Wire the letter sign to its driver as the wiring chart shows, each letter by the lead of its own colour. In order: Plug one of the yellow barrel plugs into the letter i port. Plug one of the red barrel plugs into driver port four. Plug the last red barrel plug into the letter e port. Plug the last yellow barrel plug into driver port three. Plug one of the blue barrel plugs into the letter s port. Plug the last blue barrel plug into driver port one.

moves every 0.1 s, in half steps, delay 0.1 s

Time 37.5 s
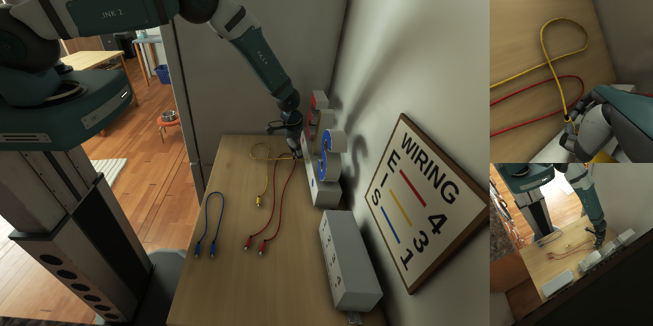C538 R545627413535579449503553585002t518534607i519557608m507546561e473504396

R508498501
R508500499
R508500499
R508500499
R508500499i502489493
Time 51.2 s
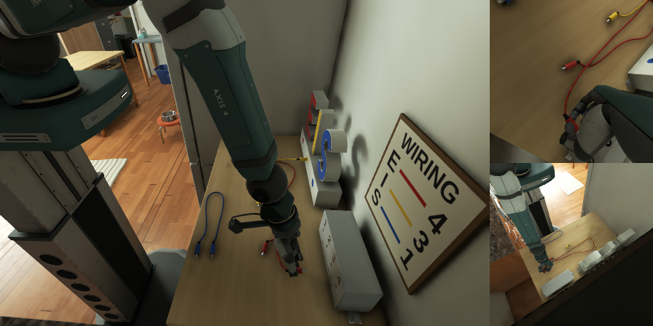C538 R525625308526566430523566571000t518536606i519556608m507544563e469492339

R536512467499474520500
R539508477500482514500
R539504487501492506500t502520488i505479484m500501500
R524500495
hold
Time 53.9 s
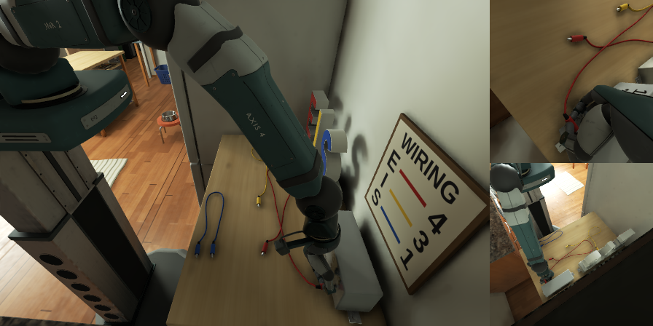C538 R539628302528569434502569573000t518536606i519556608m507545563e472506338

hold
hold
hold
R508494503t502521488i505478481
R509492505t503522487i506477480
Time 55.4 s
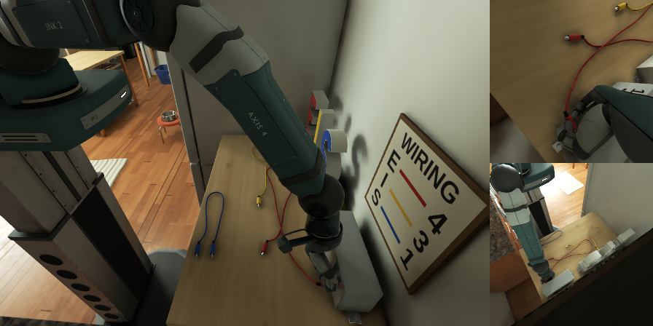C538 R540628303529569434501569573000t522536606i518556608m507545563e472506338

Rt501495501i500503499
R494500501500502500500t500496500i500503499
R488502502500502498500
R484502502t499500499i500504500m500499503
R484500502500502498500t497501500m500499506
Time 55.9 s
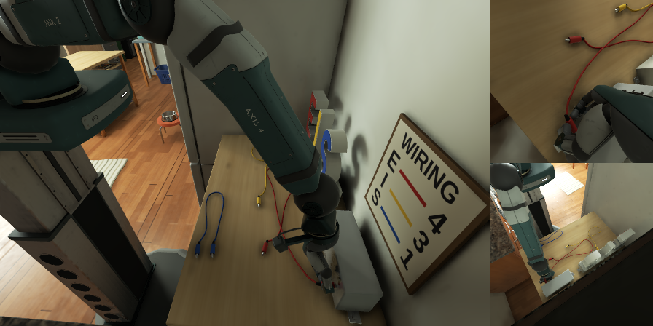C538 R538627303529569433503569572007t522531606i518560608m507545563e472504338

R486500500t497500500
R486502500t497500500i499500500m500500506
Rm500500505
Rm500499505
R500498500m500500502
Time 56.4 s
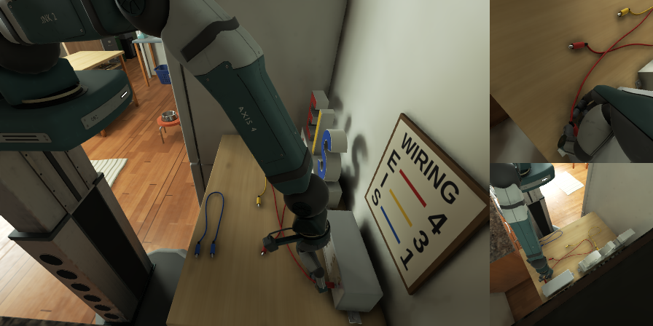C538 R535627303529568433504569572007t518532606i518563608m507544571e471502338

Rm500500501
Rt500505500i501495500
hold
Ri501495500
Ri501495500
Rt500496500i501495500
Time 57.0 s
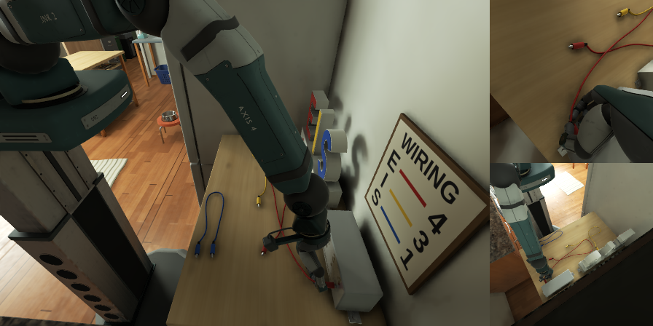C538 R535627303529569433504569572001t518535606i519559608m507544574e471502338

Ri500494500
Ri500494499
Ri501494499
Ri501494498
Rt500503499i501497498
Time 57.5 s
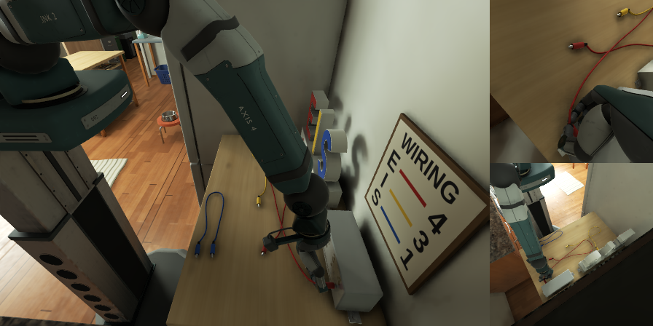C538 R535627303529568433504569572002t518531607i519552609m507544574e471502338

Rt500509496i501494495m500500498
Rt501513494i502490492m500500497
Rt501512494i502489493m500500497
R504500499m500500497
R510500499t501511494i502489493m500500497
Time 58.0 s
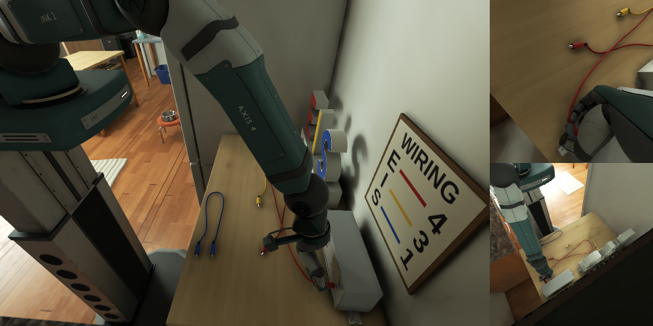C538 R535627303529568433504569572000t518534606i519551607m507544571e471501338

R514500498t501512494m500500497
R518500500m500500497
R520500499m500500497
R522498497m500500497
R522498497m500500497
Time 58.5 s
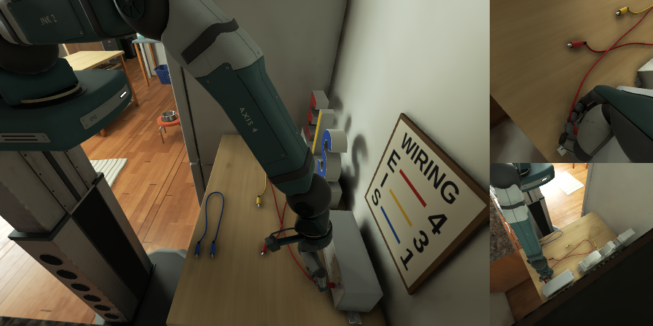C538 R536627303528569433504569573000t519535606i520551607m507544567e471503338

hold
hold
Rm500501499
R514496496
R510496497
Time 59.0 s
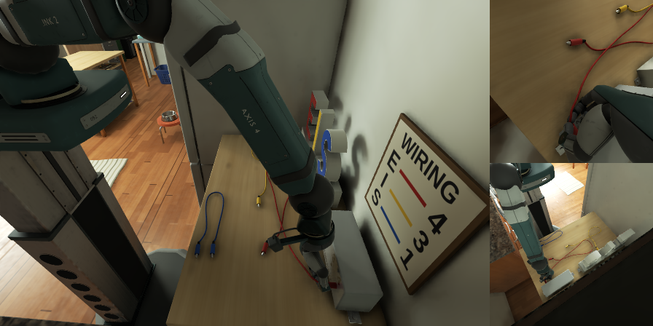C538 R537628303528569433504569573000t519534606i520551607m507545563e472504338

R506496497
R500496498
R498496498500502500500
R498498498
R500498498500500500500
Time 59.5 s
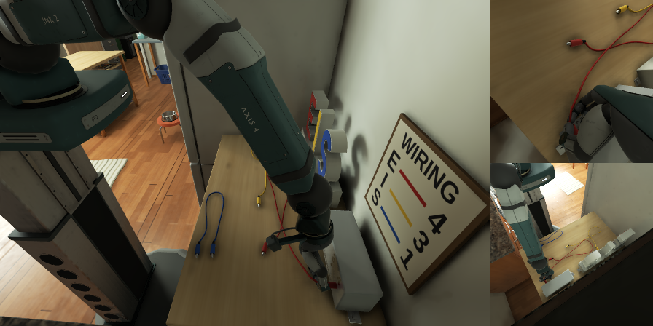C538 R537627303528569433505569572000t519535606i520551607m507545563e472503338

R500498500t500510495i502490494
Rt500509496
Rt500509495
Rt500505497i501496496m500500502
Rt499499499i499506499m500499504
Rt499494500i498513500m500497508
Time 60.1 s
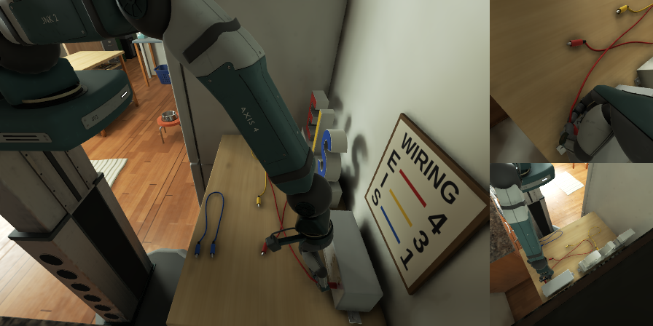C538 R537627303529568433505569572000t518535606i519552608m507545564e471502338

Rt499493501i498513500m499499509
Ri499510500
Rt500498500i500504500m500501504
Ri500500501
hold
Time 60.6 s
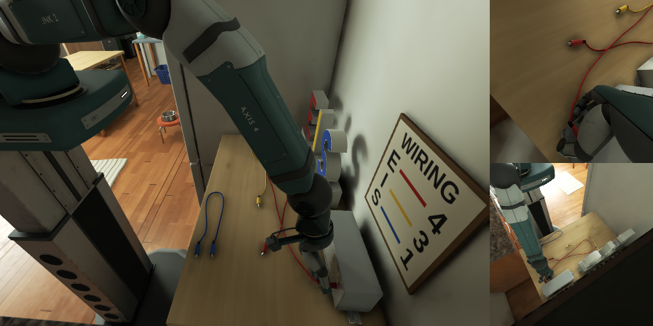C538 R537627303529568433505569572012t517528607i518567607m506543574e471502338

Ri500499500
R496498502
R482484516500502498500
R469468528501504496500
R463462525503516494500
R462468515505526489500
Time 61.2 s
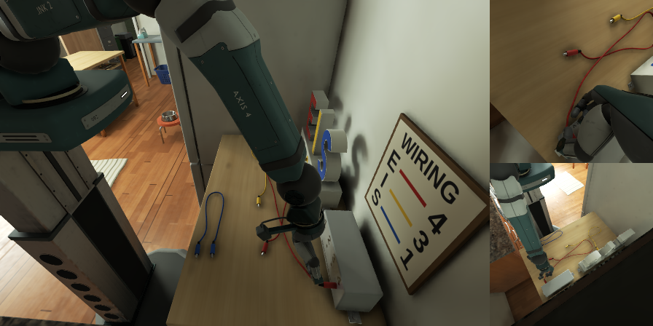C538 R533624306529568433507569572012t518528606i518566608m507543574e470496339

R467480510506532487500
R473492512508532487500
R478498515508532487500
R482500516508532485500
R482502516508530485500
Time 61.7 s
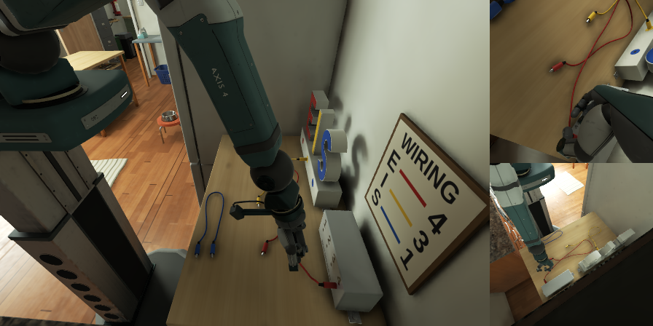C538 R524619310516570431538560570012t518528606i518566608m507543574e467486341

R482504516510530485500
R484504516510530485500
R484504516512530484500
R484506518512530484500
R484506518512528484500
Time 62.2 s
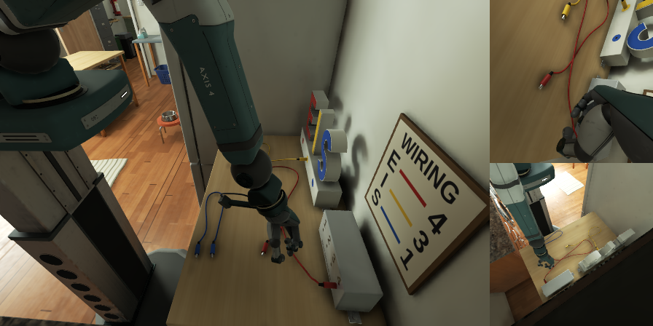C538 R519620314508574434563548561012t518528606i518566608m507543574e467484342

R484506516512528484500
R484506516514528484500
R484508516514528484500
R484510516514528484500
R484512516516528482500
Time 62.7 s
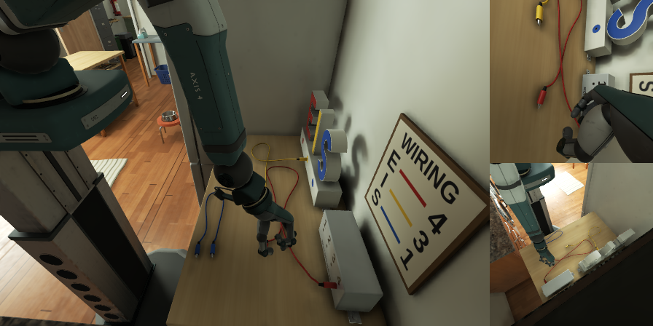C538 R514622320502582443586528544012t518528606i518566608m507543574e467484342

R484514516516528482500
R484516516516526484500
R482520516516526484500
R482524516516526482500
R484524514516524484500
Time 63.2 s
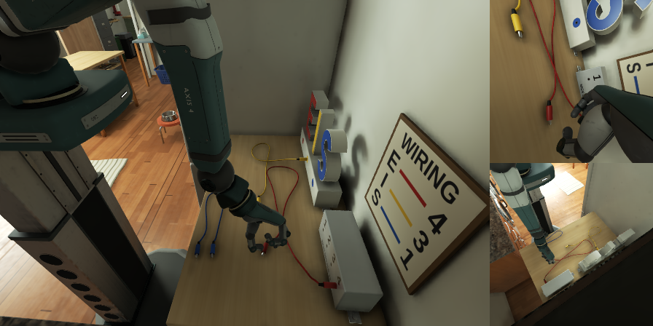C538 R509627324503590456597507522012t518528606i518566608m507543574e469488342

R491516509509514491500
R496506502
R498502500500500500500
hold
R500500500502502500500
R502502502510510499500
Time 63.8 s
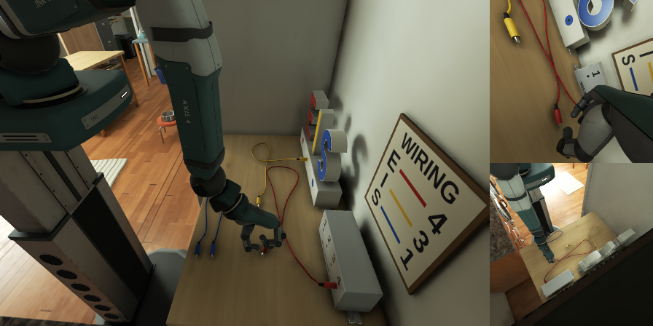C538 R508630326505592461599500514012t518528606i518566608m507543574e470492341

R503502506516518498500
R501504506520522497500
R503504506522524497500
R503504506522524499500
R503504506520524499500
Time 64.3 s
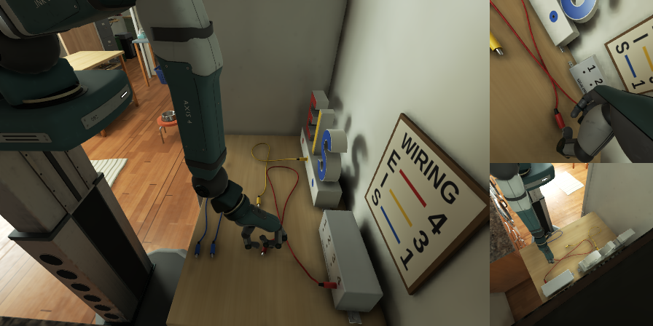C538 R508631328502597475600498497012t518528606i518566608m507543574e470492341

R501504506520524497500
R501506506520524497500
R501512506520524499500
R501516504516522500500
R500518502510512499500
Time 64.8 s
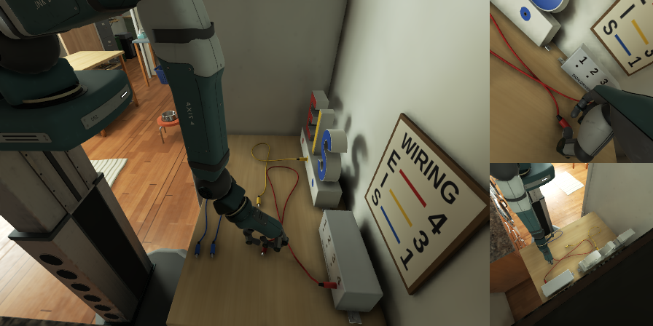C538 R508633330499600494597499474012t518528606i518566608m507543574e470493341

R500518502
R500512500
R500504500500500500500
hold
hold
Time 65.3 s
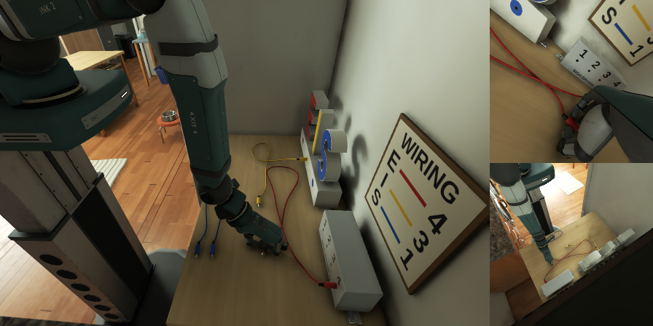C538 R508637331499600498595500468012t518528606i518566608m507543574e471497340

Rt500505500i500495500
hold
Ri501495500
Rt500502500i501495500
Ri501495500
Rt500502500i500495500
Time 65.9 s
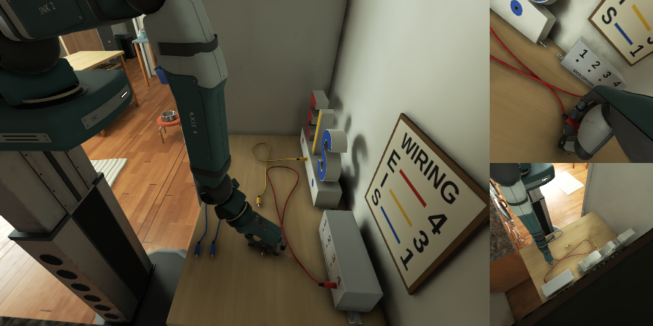C538 R508637331499600498595500469004t518533606i518560608m507543574e471497341

Rt500501500i500499500
Rt500501499i500498499m500500499
Rt501503497i501496497m500500497
Rt501505497i501494496
R500500500496494501500i501495497m500500497
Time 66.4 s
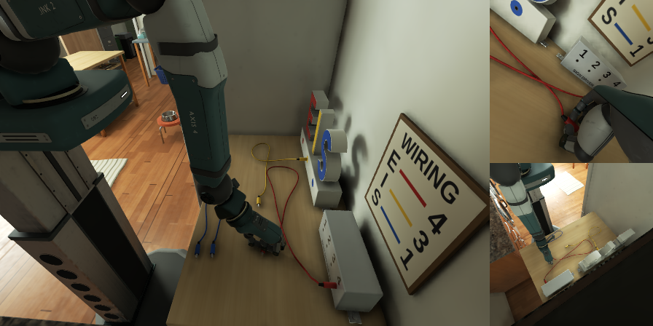C538 R508637331499600498595500469001t518534606i519557608m507544573e471496341

R500500500488482504500t500506498i501494497m500500497
R502500500482474504500m500500497
R502498500480472503500m500500497
R500500502480472503500m500500497
R500500502478472503500
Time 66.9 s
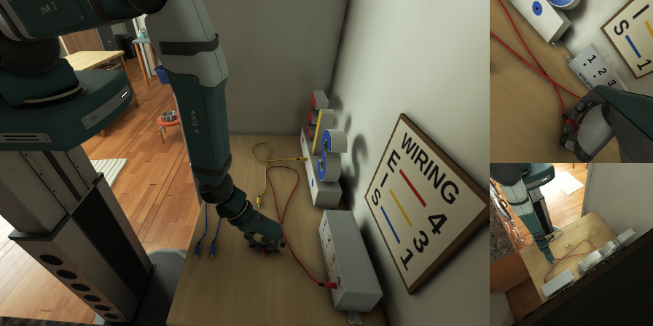C538 R508637330498599486599500485000t518535606i519556607m507544568e471496341

R500500502478472501500m500500497
R500500500478474499500
R500500500478474499500
R500502502478474499500m500501498
R498502502477476497500
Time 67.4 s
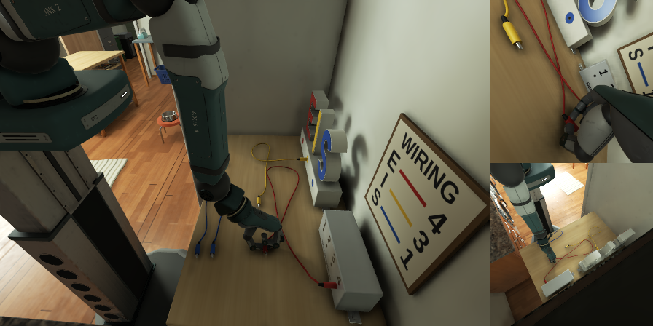C538 R509636330503595468600500508000t518535606i519556607m507544565e472498343

R498502500475476495500
R500502500475476493500
R500502502475478491500
R498502500481484492500
R498502500490492497500
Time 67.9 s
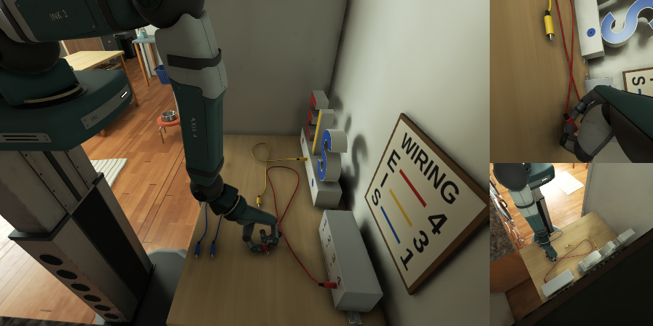C538 R509636330518583448594500533001t518535606i519556607m507545563e473502344

hold
hold
R500502500494496497500
R498502500485490494500
R498502500481488492500
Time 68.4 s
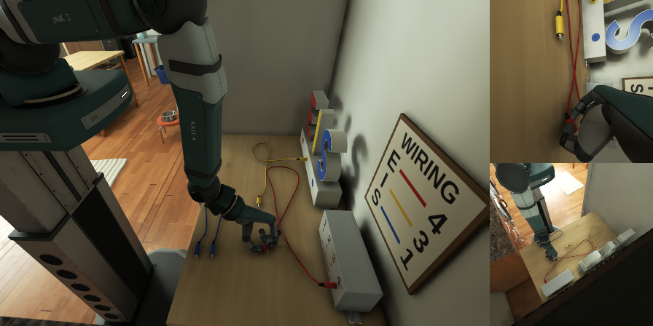C538 R509636330522580445593500537001t518535606i519556607m507545563e474503345

R498502500483488492500
R498504500489492493500
R500502500
hold
R500502500500500500500
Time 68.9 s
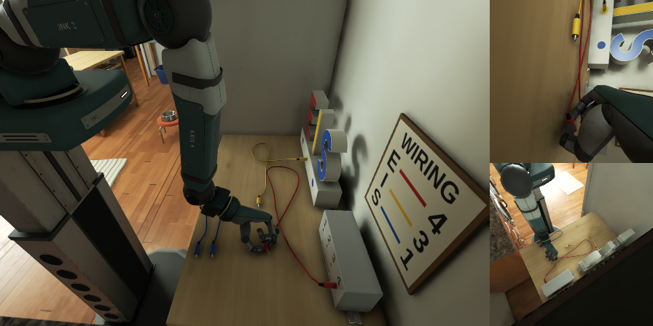C538 R510635329532571437589500546001t518535606i519556607m507545563e475507345

R500500498t501508496i502491496
R500488498t501514492i503485491m500500501
R501474504t502521487i504480486
R508466527501492504500
R515466555499484510500t503521487i504480486m500500499
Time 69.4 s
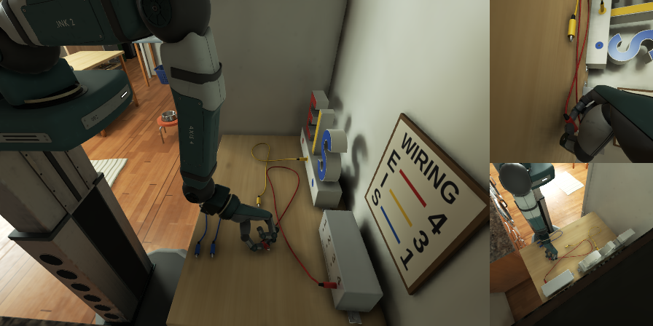C538 R510633330532571437589500546000t517535605i519555607m507545564e474504345

R524472576500478514500
R526478591500476516500
R529484597500474516500
R529488599498474516500
R529490601498474516500
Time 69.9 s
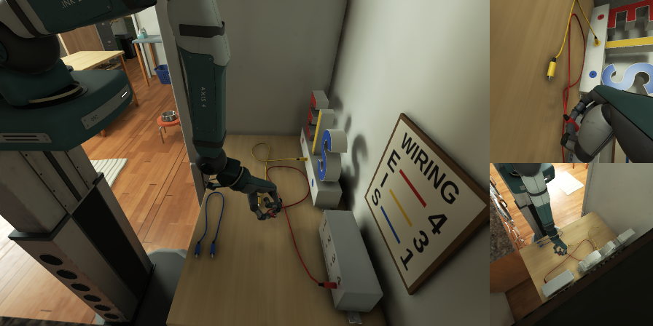C538 R515626348535574443579510561000t517536605i519555608m507545563e474493360

R529494601498474516500
R529496601498474516500
R528498603496476517500
R528498603496476517500
R528498603496476515500
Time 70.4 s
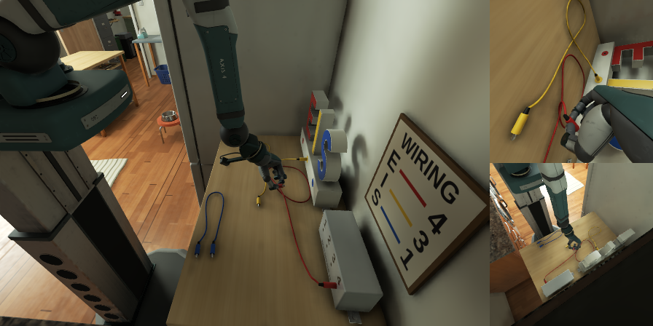C538 R523625375536578449559523577000t517536605i519555608m507545563e473488377

R530498603496476515500
R528500603494478515500
R528500603494478515500
R528502603494480515500
R528502603494480515500
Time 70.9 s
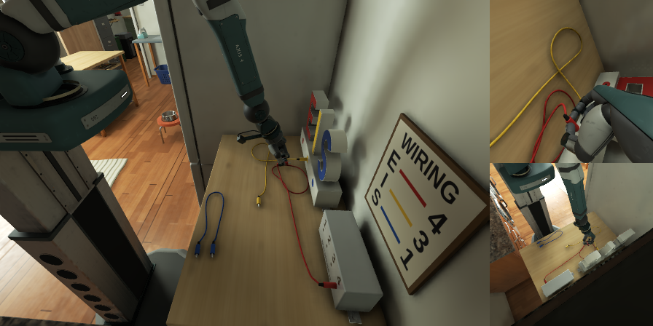C538 R531624405535581453534535587000t517536605i519555608m507545563e470490392

R528504603494480515500
R527506601492480513500
R527510599492482513500
R528510591493484511500
R530508577493486509500
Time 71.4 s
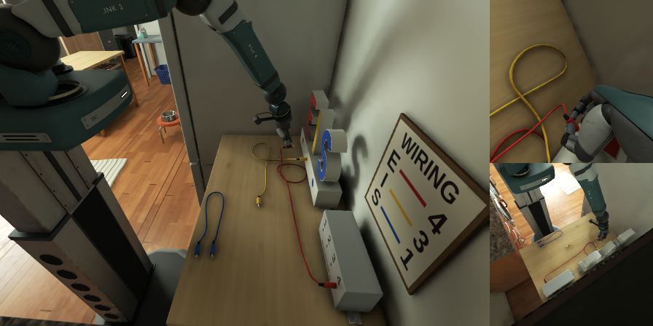C538 R539626432532582453512545588000t517536605i519555608m507545563e469503405

R534504548495492507500
R535502522
R523500505
Rt505520488i505480484
hold
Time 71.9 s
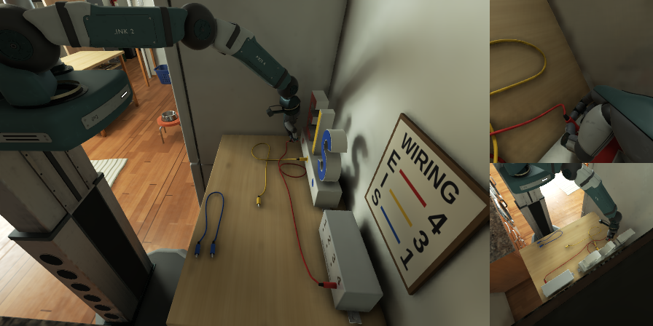C538 R547628443531582452504549587000t517536605i519555608m507545563e469520409

hold
R504502498
R507504493
R509504493
R509502495500498500500
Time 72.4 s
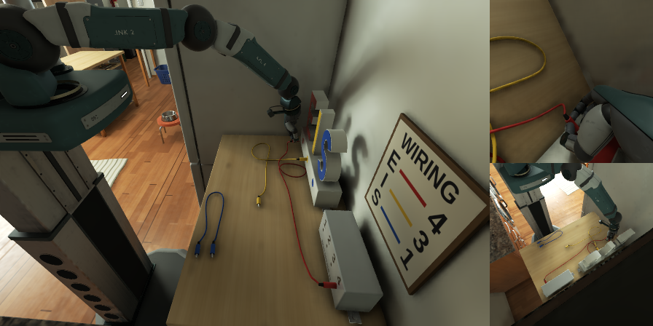C538 R548628442531582452504549587000t518536605i519555608m507545563e469521408

R510502497
R510500499500500500500
R508500499
R508498499
R508498501
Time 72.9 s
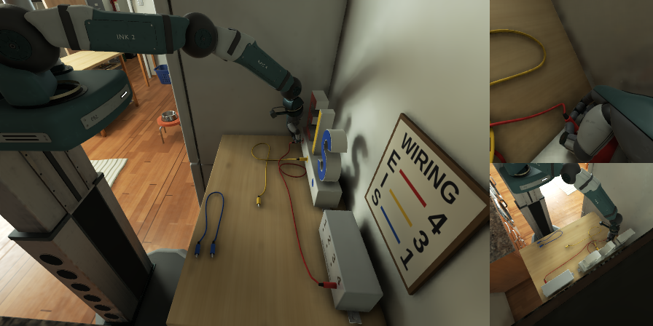C538 R550629442531582452503550587000t519536605i519555608m507545563e469525407

R508498503
R509496505
R509496505
R512496502
R514496500t500520489i505480485
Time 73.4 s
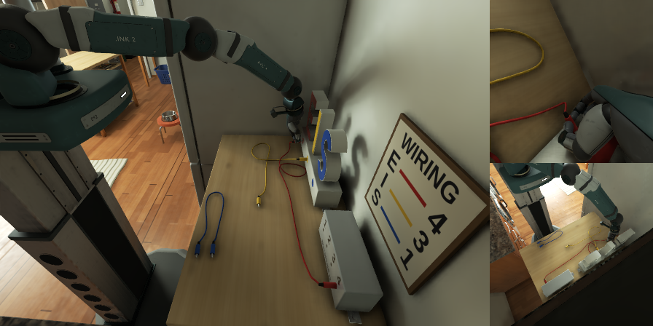C538 R550629443531582452503550587000t521536605i519555607m507545563e469527408

hold
hold
R502496500
R494496501502498498500
R488498502503496492500t497520488
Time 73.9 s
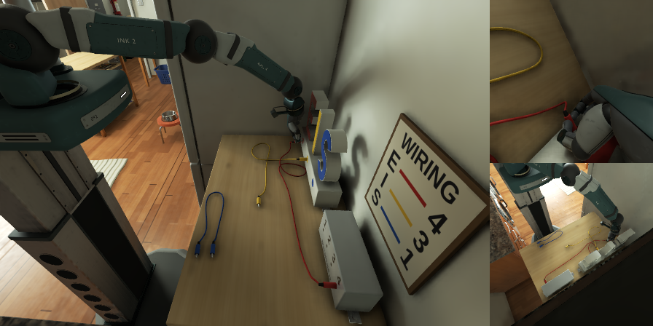C538 R551628443532582452503550587000t523536605i519555607m507545563e469527408

R482500504504494487500
R486500504503496492500
R494500503501498496500
R498500502
hold
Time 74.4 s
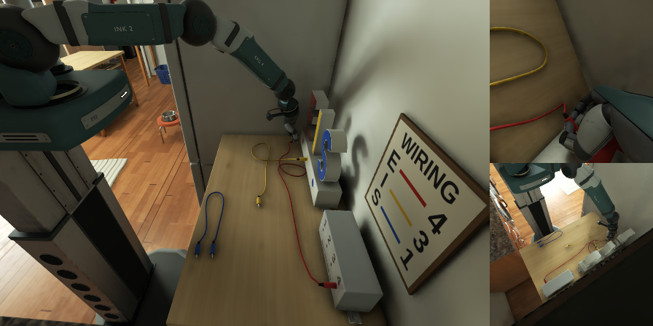C538 R549628443539581456503547588000t519536606i519556608m507545563e469518409

hold
hold
R502500498
hold
R500500498i505479483
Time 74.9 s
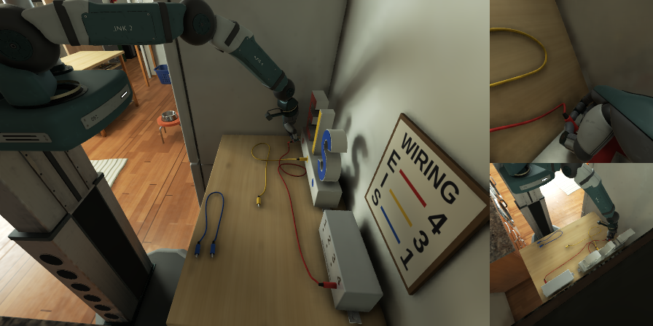C538 R548628444539581456503547588000t519536606i519556608m507545563e469517409

hold
hold
hold
hold
hold
R502504498
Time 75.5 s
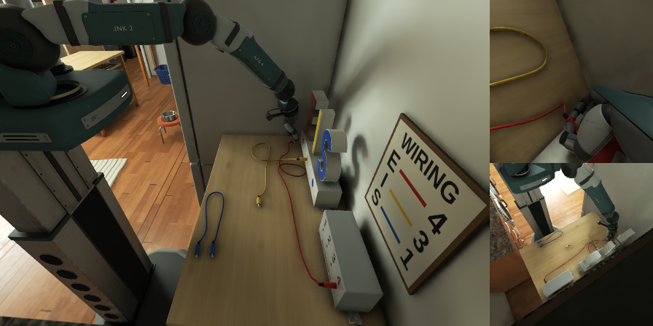C538 R548628444539581456503547588000t519536606i519556608m507545563e469517409

R505506495
R507506493
R507504495
R508502499
R510500499
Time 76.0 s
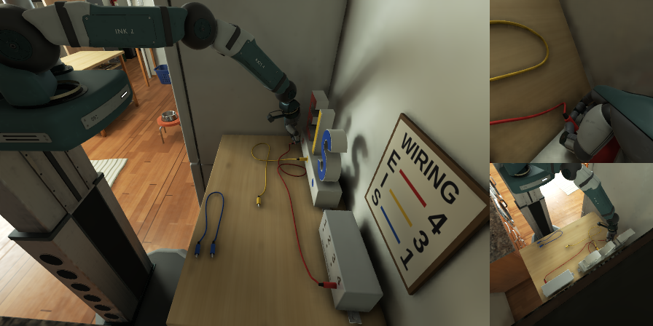C538 R550630443539580455504547588000t519536606i519556608m507545563e469520408

R510498499500500500500
R508500499t500519489
R508496499
R508492501
R508490503500500500500
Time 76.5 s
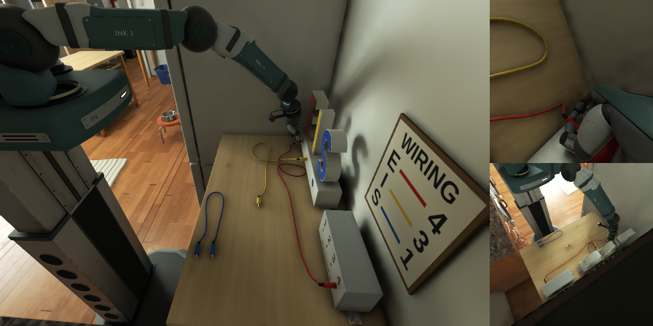C538 R551629443539580455503547588000t519536606i519556608m507545563e469521408

R508486503
R512488502
R514492502
R514492502
hold
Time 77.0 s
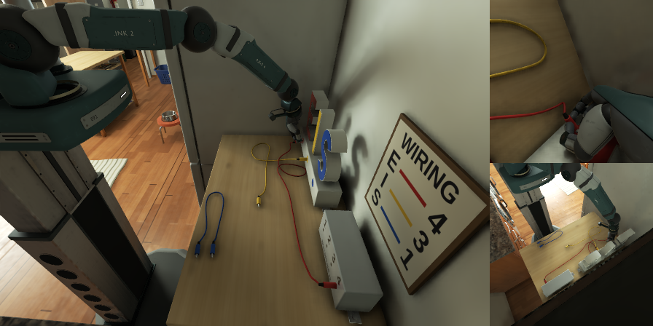C538 R551628443539580455503548588000t518536606i519556608m507545563e469521408

R514492502t502520487i504479485
hold
R512492502
R504492501
R494492503500500500500
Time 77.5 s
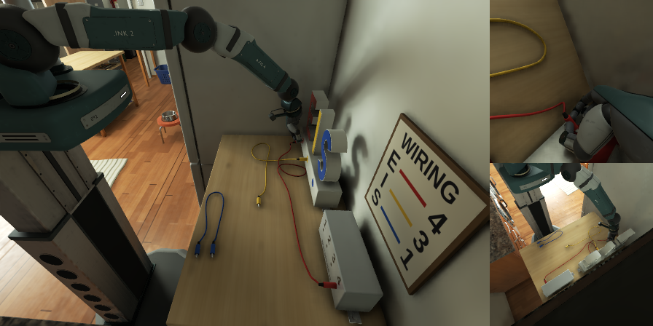C538 R551628443539580455503548588000t519536605i519556608m507545563e469522408

R486498502501502504500
R482502498499506506500
R486502498
R494502501500502502500
hold
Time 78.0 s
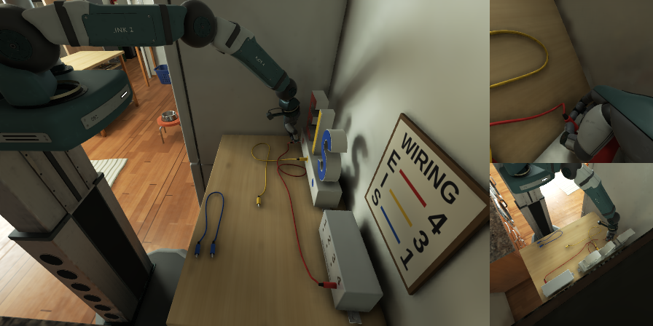C538 R548628442536581454504548588000t518536606i519556609m507545563e469519408

R498500500
hold
R500498498
hold
hold
hold
